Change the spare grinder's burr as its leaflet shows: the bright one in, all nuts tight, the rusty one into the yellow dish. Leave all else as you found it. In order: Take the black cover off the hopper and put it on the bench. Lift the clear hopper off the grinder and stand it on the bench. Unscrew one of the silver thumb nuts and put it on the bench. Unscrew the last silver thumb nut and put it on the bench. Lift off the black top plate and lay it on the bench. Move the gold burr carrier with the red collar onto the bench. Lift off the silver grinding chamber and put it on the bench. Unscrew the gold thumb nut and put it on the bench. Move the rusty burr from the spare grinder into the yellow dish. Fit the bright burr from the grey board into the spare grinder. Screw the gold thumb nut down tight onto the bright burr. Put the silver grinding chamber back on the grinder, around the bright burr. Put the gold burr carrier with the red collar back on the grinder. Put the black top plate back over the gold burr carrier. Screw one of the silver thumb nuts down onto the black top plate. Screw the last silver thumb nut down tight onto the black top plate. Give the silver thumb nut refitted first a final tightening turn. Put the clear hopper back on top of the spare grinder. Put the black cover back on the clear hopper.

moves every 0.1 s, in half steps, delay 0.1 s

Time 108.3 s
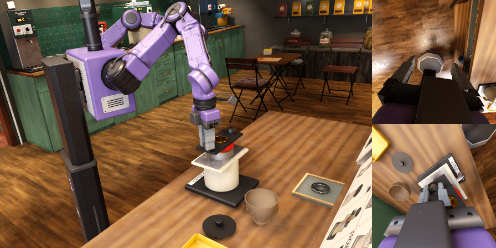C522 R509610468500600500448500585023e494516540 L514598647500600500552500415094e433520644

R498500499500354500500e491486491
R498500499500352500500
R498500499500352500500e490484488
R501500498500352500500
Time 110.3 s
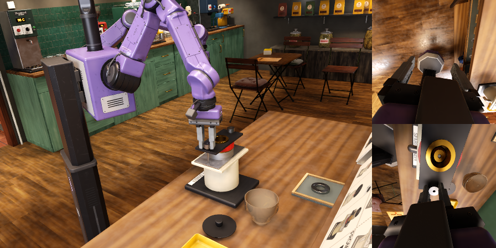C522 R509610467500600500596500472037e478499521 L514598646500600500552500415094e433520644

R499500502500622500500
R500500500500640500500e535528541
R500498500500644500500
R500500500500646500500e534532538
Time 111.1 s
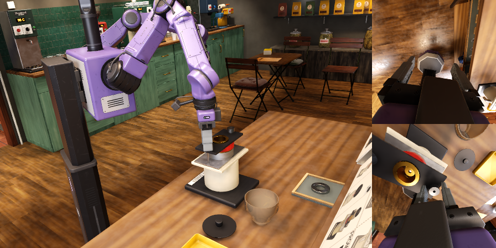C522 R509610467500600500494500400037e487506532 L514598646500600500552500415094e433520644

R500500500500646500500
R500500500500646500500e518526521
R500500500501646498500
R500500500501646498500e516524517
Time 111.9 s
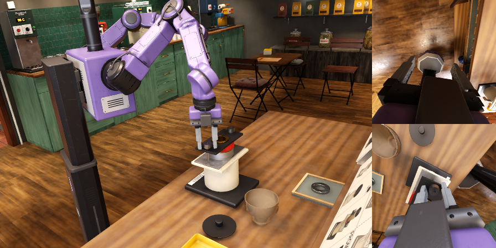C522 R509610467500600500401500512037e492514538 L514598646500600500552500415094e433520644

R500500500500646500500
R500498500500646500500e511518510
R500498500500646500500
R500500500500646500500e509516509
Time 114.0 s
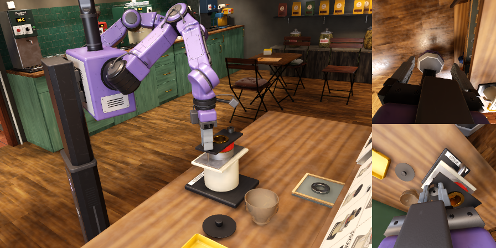C522 R509610467500600500476500597023e495518541 L514598646500600500552500415094e433520644

R500498500500354500500
R500498500500352500500e491488491
R500498500500352500500
R500498500500352500500e490484488
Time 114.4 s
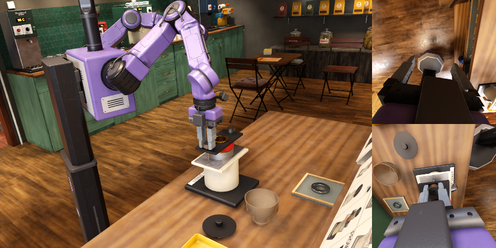C522 R509610467500600500413500549023e493516540 L514598646500600500552500415094e433520644

R500498500500354500500
R500498500500354500500e488482485
R500498500500354500500e488482485
R500498500500354500500
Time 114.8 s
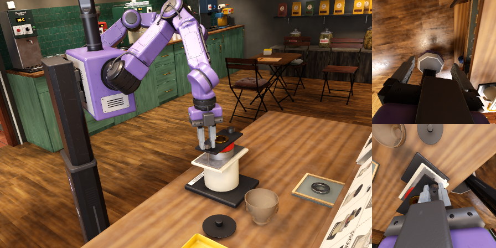C522 R509610467500600500405500470023e492513538 L514598646500600500552500415094e433520644

R500498500500354500500e483478480
R500498500500354500500
R500498500500352500500e483478477
R500498500500352500500
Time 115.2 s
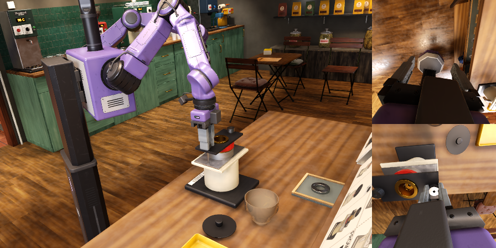C522 R509610467500600500456500410023e489509535 L514598646500600500552500415094e433520644

R500498500500354500500
R500498500500354500500e476474469
R500498500500354500500
R500498500500354500500
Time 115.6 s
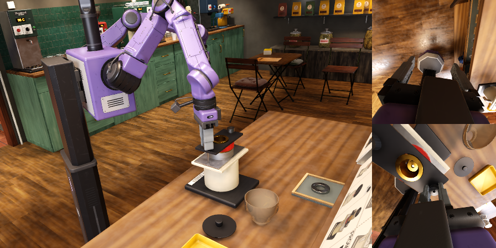C522 R509610467500600500535500406023e485505530 L514598646500600500552500415094e433520644

R500498500500354500500e468474463
R500498500500360500500
R500498500500398500500
R500500500500450500514
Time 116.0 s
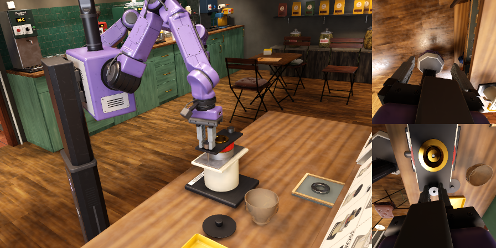C522 R509610467500600500591500459023e481501524 L514598646500600500552500415094e433520644

R500500500500522500500
R500500500500582500500e522516527
R499500502500622500500
R499500502500640500500e536530544
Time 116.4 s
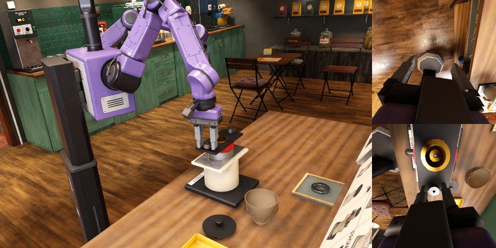C522 R509610467500600500586500449037e480500524 L514598646500600500552500415094e433520644

R500498500500644500500
R500500500500646500500e532532537
R500500500500646500500
R500500500500646500500e525530529
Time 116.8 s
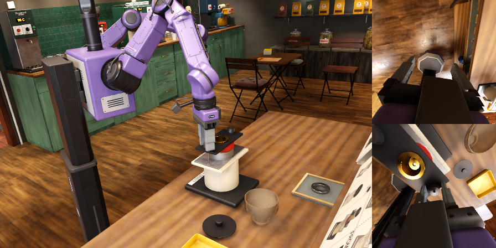C522 R509610467500600500524500403037e485505530 L514598646500600500552500415094e433520644

R500500500500646500500
R500500500500646500500e522528523
R500498500500646500500
R500498500501646498500e519524519
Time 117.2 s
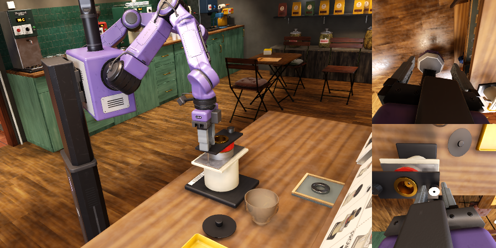C522 R509610467500600500446500416037e489509535 L514598646500600500552500415094e433520644

R500500500501646498500
R500500500500646500500e517522516
R500500500500646500500
R500500500500646500500e513522514
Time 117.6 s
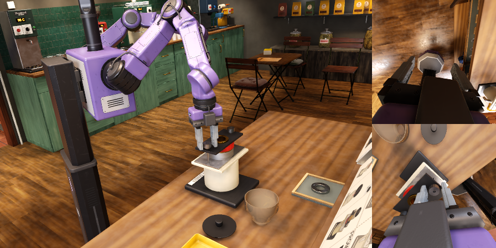C522 R509610467500600500402500482037e492513538 L514598646500600500552500415094e433520644

R500500500500648500500
R497500501500648500500e511518513
R500500500500646500500
R500500500500646500500e509516509
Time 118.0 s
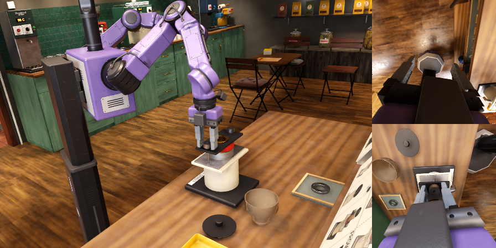C522 R509610467500600500419500559037e494516540 L514598646500600500552500415094e433520644

R500500500500646500500
R500500500500646500500e508516511
R500498500500646500500
R500500500500640500500e507512508
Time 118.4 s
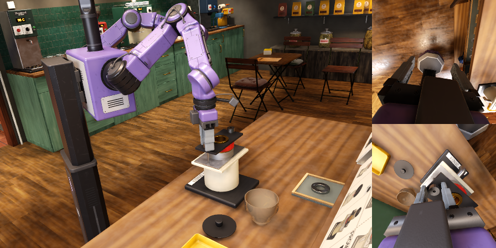C522 R509610467500600500487500599037e495518541 L514598646500600500552500415094e433520644

R500500500500602500500
R500500500500558500500
hold
R498500499500506500463
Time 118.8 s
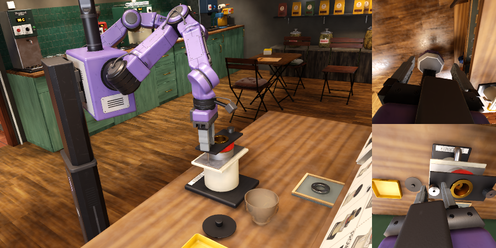C522 R509610467500600500540500592037e496519542 L514598646500600500552500415094e433520644

hold
hold
hold
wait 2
R499500502500456500500
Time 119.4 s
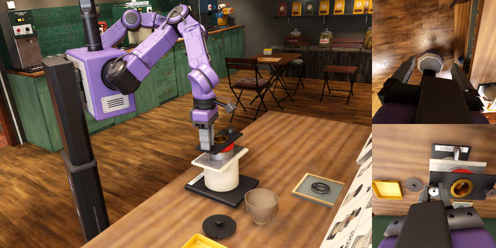C522 R509610467500600500541500591024e496519542 L514598646500600500552500415094e433520644

R499500502500410500500e497496501
R500500500500372500500
R500500500500360500500e496492495
R500500500500356500500
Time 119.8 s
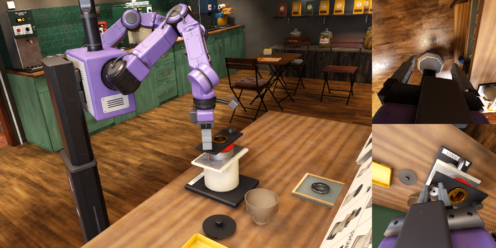C522 R509610467500600500495500600023e495519542 L514598646500600500552500415094e433520644

R500500500500354500500e494488495
R498500499501354498500
R498500499501352498500e493488492
R500500500500352500500
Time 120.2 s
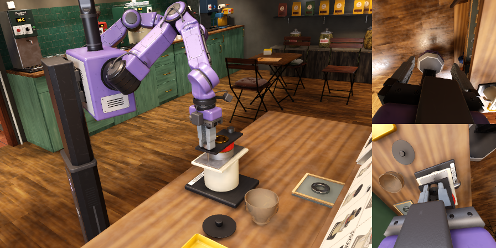C522 R509610467500600500425500566023e494516540 L514598646500600500552500415094e433520644

R500500500500354500500e491486491
R500500500500354500500
R500500500500354500500e489482487
R500500500500352500500
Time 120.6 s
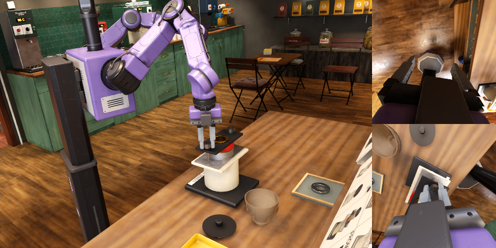C522 R509610467500600500400500490023e492514539 L514598646500600500552500415094e433520644

R500500500500354500500e488482485
R500500500500354500500
R500500500500354500500e485480481
R500500500500352500500
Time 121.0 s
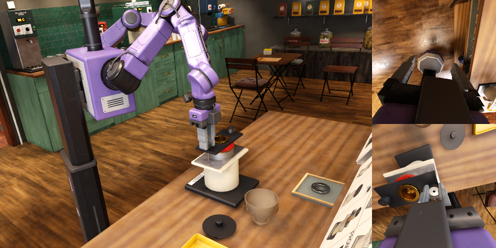C522 R509610467500600500439500421023e490511536 L514598646500600500552500415094e433520644

R500500500500352500500e481476476
R500500500500352500500
R500500500500354500500e476474472
R500500500500354500500
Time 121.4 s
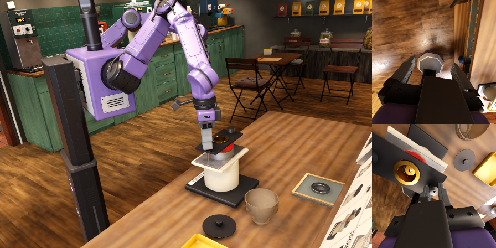C522 R509610467500600500516500401023e487507532 L514598646500600500552500415094e433520644

R500500500500354500500e472474467
R500500500500354500500
R500500500500360500500
R500500500500398500500e476482472
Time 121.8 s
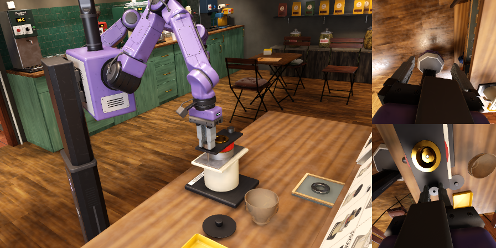C522 R509610467500600500582500443023e483502527 L514598646500600500552500415094e433520644

R500500500500450500514
R500500500500522500500
R500500500500582500500
R500498500500622500500e531524536
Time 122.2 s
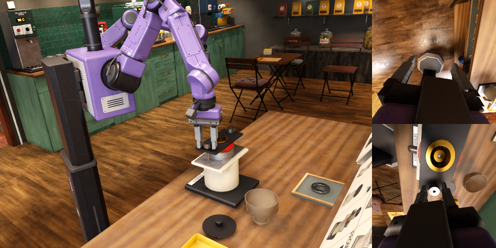C522 R509610467500600500593500464037e480500524 L514598646500600500552500415094e433520644

R500498500500640500500
R502500501500644500500e533532540
R502500501500646500500
R500500500500646500500e526530532
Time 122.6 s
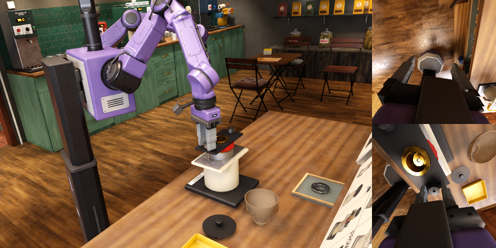C522 R509610467500600500543500410037e485504530 L514598646500600500552500415094e433520644

R500500500500646500500
R500500500500646500500e523528525
R500500500501646498500
R500500500501646498500e520526522
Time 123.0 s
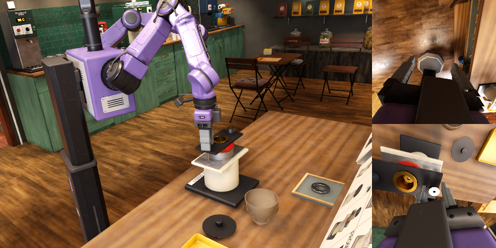C522 R509610467500600500464500407037e489509534 L514598646500600500552500415094e433520644

R500500500500646500500
R497500501500646500500
R500500500500646500500e515520515
R500500500500646500500
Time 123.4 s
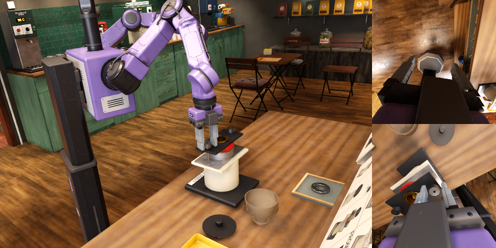C522 R509610467500600500408500462037e491512538 L514598646500600500552500415094e433520644

R500500500500648500500e513520514
R500500500500646500500
R500500500500646500500e510518512
R499498502500646500500
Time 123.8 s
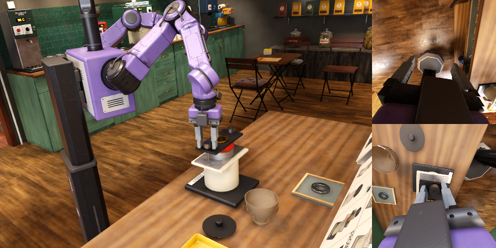C522 R509610467500600500409500541037e493515540 L514598646500600500552500415094e433520644

R500498500500646500500e509516509
R498498499500648500500
R498500499500648500500e509514509
R500500500500648500500
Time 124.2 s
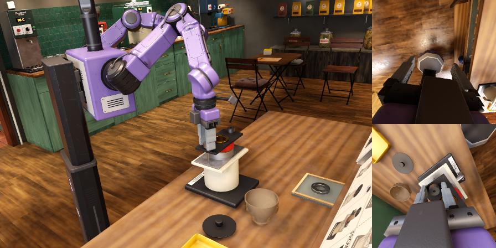C522 R509610467500600500467500595037e495518541 L514598646500600500552500415094e433520644

R500500500500638500500e507514508
R500500500500600500500
R500500500498558499500
hold
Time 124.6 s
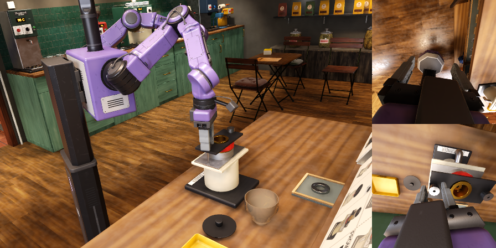C522 R509610467500600500536500593037e496519542 L514598646500600500552500415094e433520644

R499500502500506500463
hold
hold
R500500500500500500500
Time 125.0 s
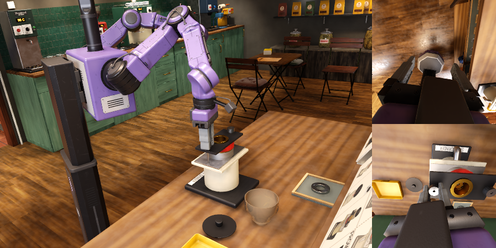C522 R509610467500600500541500591024e496520542 L514598646500600500552500415094e433520644

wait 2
R500500500500454500500
R500500500500410500500e497494496
R500500500500372500500
R500500500500358500500e496492495
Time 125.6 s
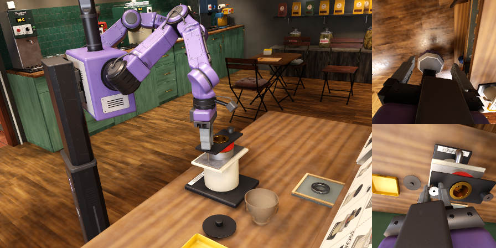C522 R509610467500600500523500597023e495519542 L514598646500600500552500415094e433520644

R500500500500354500500
R500500500500354500500e494490495
R500500500500354500500
R500500500500352500500e493488492
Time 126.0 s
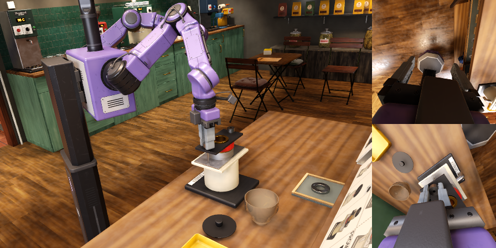C522 R509610467500600500447500585023e494517541 L514598646500600500552500415094e433520644

R500500500500352500500
R500500500500352500500e492486489
R500500500500352500500
R500500500500352500500e490484488
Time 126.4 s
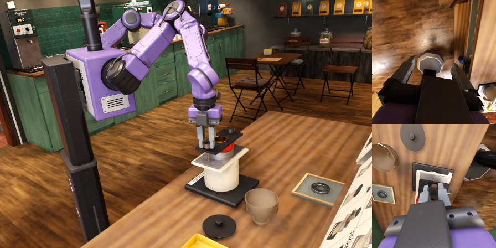C522 R509610468500600500402500519023e493515539 L514598646500600500552500415094e433520644

R500500500500352500500
R500500500500352500500e489484487
R500500500500354500500
R500500500500360500500
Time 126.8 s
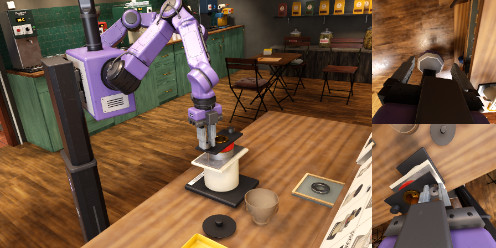C522 R509610467500600500419500441023e491512537 L514598646500600500552500415094e433520644

R500496500500398500500e489484487
R500494500
hold
hold
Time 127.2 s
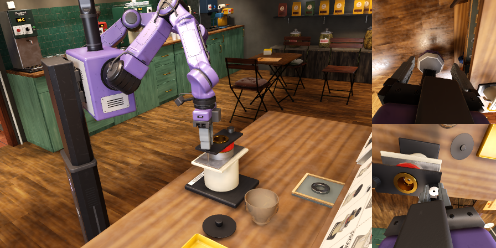C522 R509609467500600500468500405023e489509535 L514598646500600500552500415094e433520644

R500498500500498500500
hold
hold
hold
R500484500
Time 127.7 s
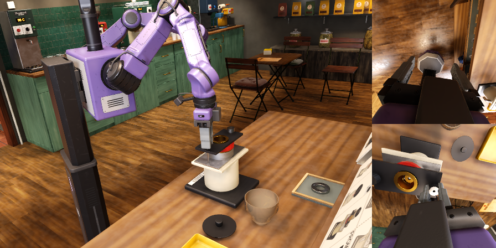C522 R509609467500600500471500404023e489509535 L514598646500600500552500415094e433520644

R500470500
R500462500
R500466500
R497476501
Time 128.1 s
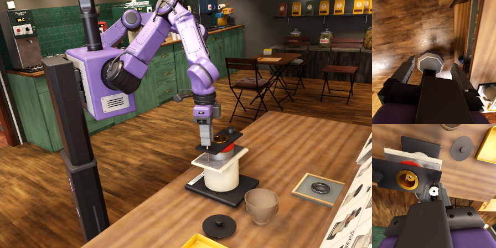C522 R509606467500600500471500404023e487508536 L514598646500600500552500415094e433520644

hold
hold
R500498500
hold
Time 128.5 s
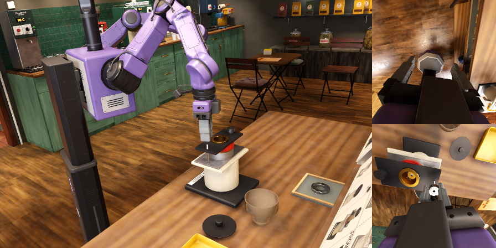C522 R509603467500600500471500404023e486507537 L514598646500600500552500415094e433520644

hold
R490500484500508500500
R478502464500516500500
R463510438500528500500e522508453
R453526421500536500500e532516435
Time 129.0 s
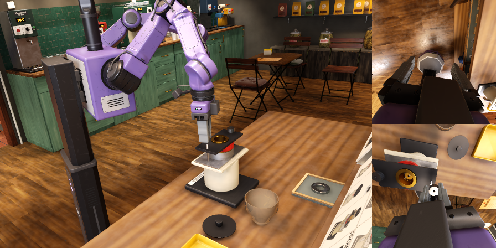C522 R507603464500600500467500406023e486507535 L514598647500600500552500415094e433520644

R453560421500536500500e542526420
R459592431500532500500e546536411
R467616447497526501500
R471628456497520501500
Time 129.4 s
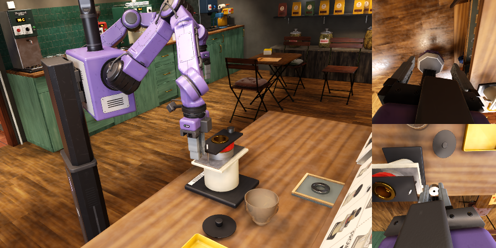C522 R500613452500600501449501414023e492510523 L514598646500600500552500415094e433520644

R477634463497518501500
R480638469498514499500e532564404
R483638476498512499500
R486632479498510499500
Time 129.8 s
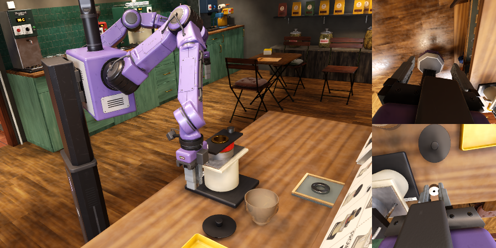C522 R497634446500600501441500419023e499519507 L514598646500600500552500415094e433520644

R490616485
R493596492498504499500
R497572496
R500550500
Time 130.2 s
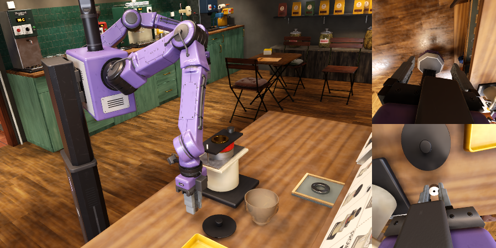C522 R495653444500600500438500421023e501529494 L514598646500600500552500415094e433520644

R499528502
hold
hold
R500502500
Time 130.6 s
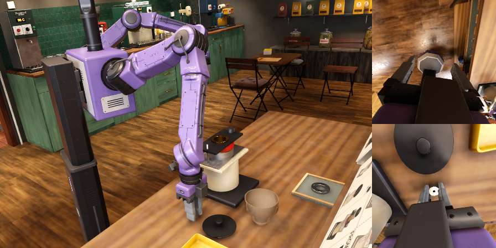C522 R495657444500600500438500422023e501533490 L514598646500600500552500415094e433520644

hold
hold
R500502500500500500514
hold
hold
